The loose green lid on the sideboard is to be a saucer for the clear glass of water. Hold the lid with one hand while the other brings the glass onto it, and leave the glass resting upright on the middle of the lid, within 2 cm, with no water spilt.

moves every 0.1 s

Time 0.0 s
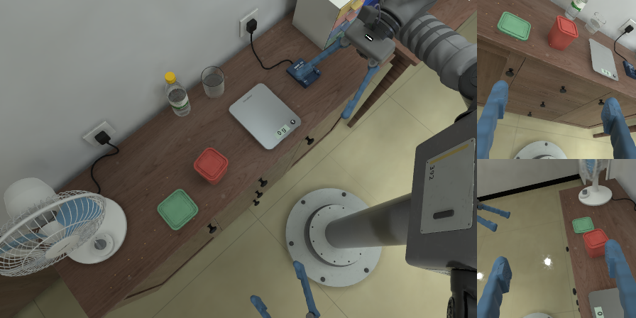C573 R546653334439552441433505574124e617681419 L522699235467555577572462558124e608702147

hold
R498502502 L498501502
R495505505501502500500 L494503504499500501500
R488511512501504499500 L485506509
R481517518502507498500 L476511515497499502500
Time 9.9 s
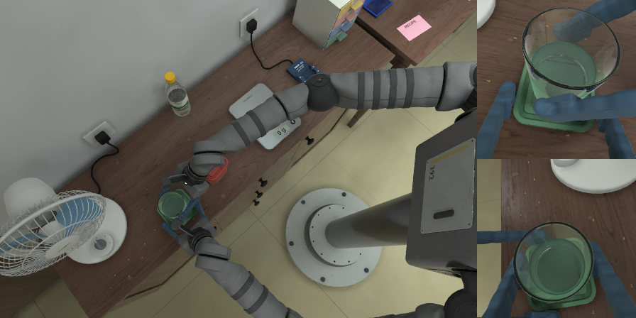C573 R448738285450575458436500577086e554676351 L453748283452570553574500567107e548712196

hold
hold
hold
L500502500499500500517
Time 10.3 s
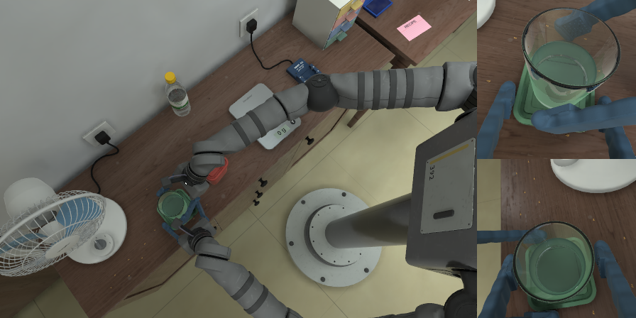C573 R448738285450575458436500577099e554676350 L453748283452570553574500567107e548712196

hold
hold
hold
hold
L500501501500500500500
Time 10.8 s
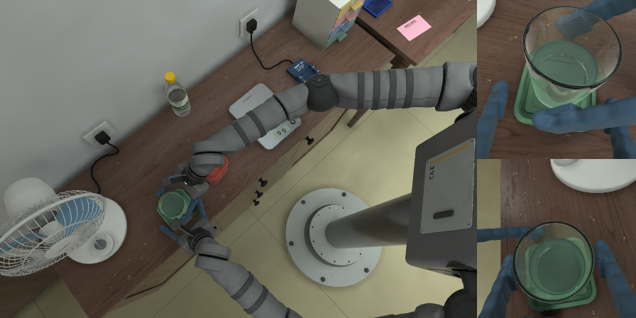C573 R448738285450575458436500577099e554676351 L453748282453571553574500567124e548712196

R502498502 L501498499
R505495504 L504493496e503501496
R510487509 L510483489
R518476515 L518471480
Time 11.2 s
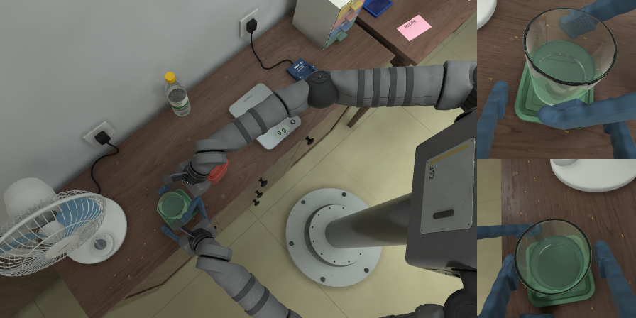C573 R449736286450575458436500577099e554675354 L454746281453571553574500567124e549712194

R523465520 L525463471
R527457522 L531460466
R526452520 L530465468
R523451518 L523473475
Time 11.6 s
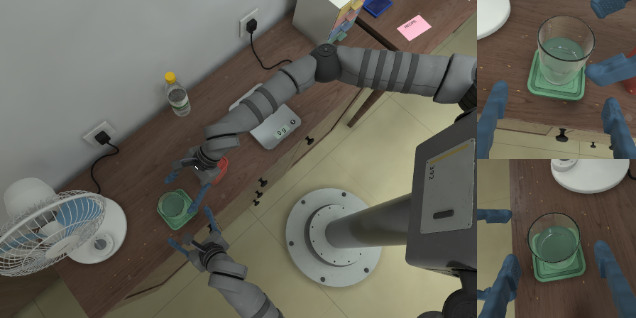C573 R458723293449575458436500577099e557669371 L464733271452570552574501567124e553708180

R518456515 L515483485
R513468511
R508480507 L503497497
R504490503
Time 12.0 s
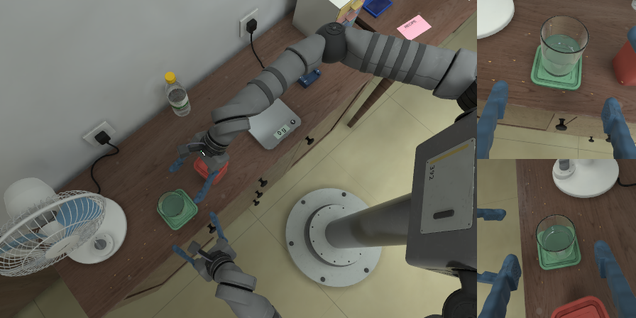C573 R463710297449575458436500577099e560662379 L467729267452570552574500567124e555706175

hold
hold
hold
hold
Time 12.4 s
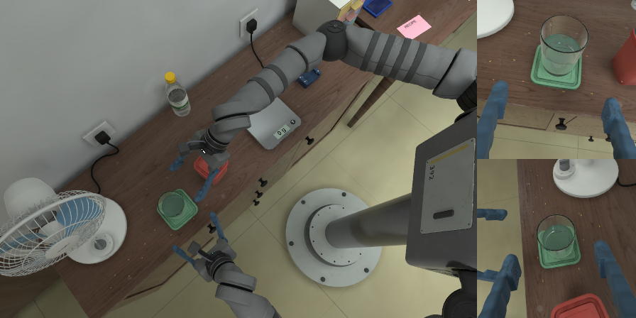C573 R463709298450575458436500577099e560661379 L468729267452571552574500567124e555706175

hold
hold
hold
hold
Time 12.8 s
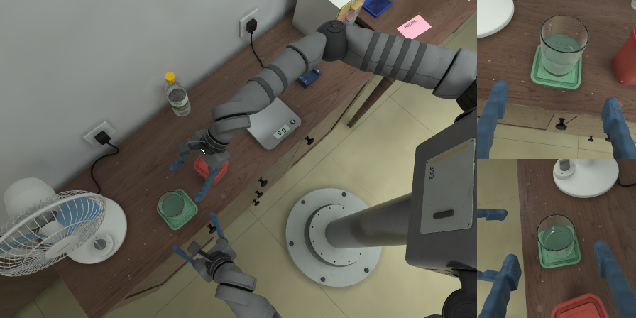C573 R463709298450575458436500577099e560661379 L468729267452571552574500567124e555706175

hold
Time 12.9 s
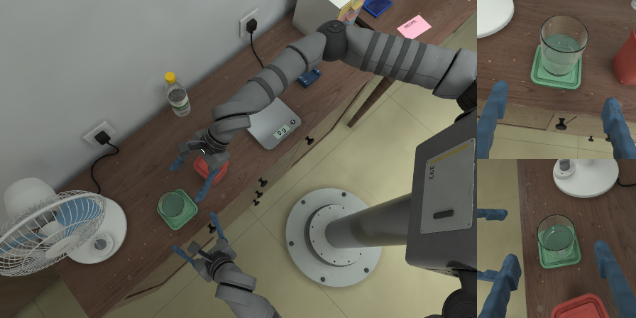C573 R463709298450575458436500577099e560661379 L468729267452571552574500567124e555706175

hold
hold
hold
hold
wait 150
done
